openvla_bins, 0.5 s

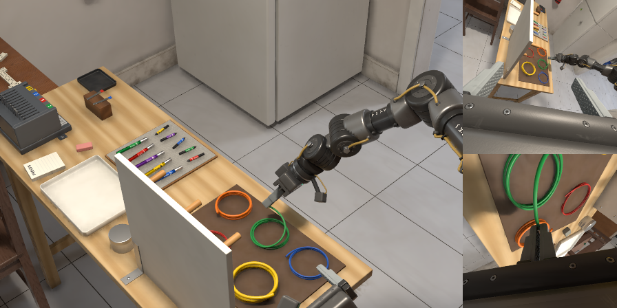R 98 127 1778, -62 63 47, -45 21 -87, 3. L 96 220 1033, -29 -21 93, 78 -62 10, 110. Camera 2189, -4 -74 -67

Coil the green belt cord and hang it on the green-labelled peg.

113 73 64 94 167 166 0 128 128 128 128 128 128 255
